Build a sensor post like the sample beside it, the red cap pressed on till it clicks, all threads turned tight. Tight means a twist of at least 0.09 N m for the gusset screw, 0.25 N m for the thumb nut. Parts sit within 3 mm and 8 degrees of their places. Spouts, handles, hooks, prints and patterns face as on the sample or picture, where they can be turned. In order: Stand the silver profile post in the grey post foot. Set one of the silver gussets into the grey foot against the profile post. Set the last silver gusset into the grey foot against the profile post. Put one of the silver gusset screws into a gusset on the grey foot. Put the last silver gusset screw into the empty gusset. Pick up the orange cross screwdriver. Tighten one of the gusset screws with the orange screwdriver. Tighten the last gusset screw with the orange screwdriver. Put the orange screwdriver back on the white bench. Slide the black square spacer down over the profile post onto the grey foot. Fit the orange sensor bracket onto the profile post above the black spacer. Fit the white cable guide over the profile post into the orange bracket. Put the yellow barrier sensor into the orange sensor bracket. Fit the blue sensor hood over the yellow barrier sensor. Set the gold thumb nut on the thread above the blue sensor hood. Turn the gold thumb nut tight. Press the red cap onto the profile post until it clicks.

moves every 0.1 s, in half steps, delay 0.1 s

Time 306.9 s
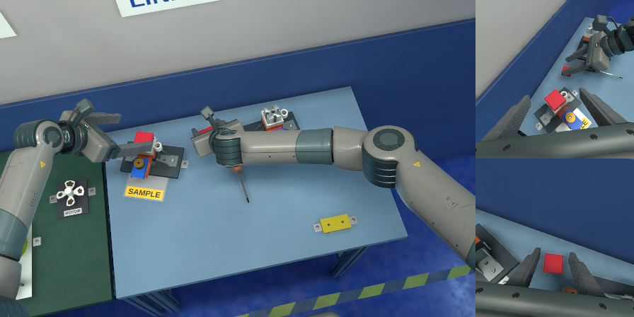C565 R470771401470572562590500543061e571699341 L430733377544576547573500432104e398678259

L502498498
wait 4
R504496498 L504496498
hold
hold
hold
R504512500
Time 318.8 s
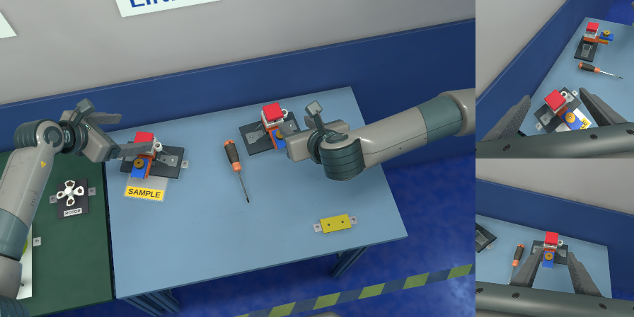C565 R527727378478571567595500531053e623679357 L430733377544576547573500432104e398678259

hold
hold
hold
hold
hold
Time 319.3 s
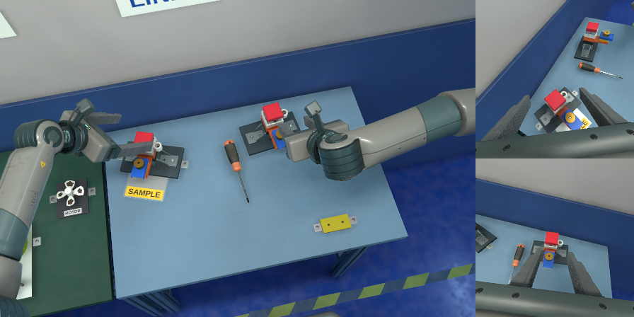C565 R527727378478571567595500531053e623679357 L430733377544576547573500432104e398678259

hold
hold
hold
hold
hold
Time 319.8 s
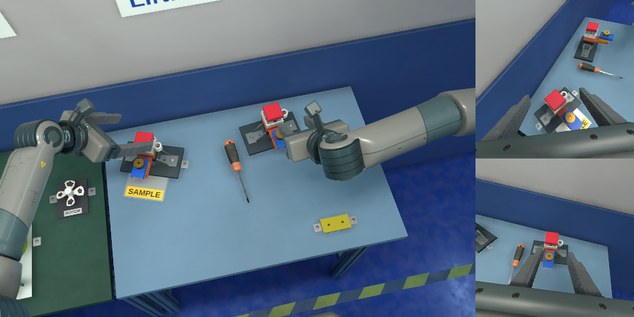C565 R527727378478571567595500531053e623679357 L430733377544576547573500432104e398678259

done
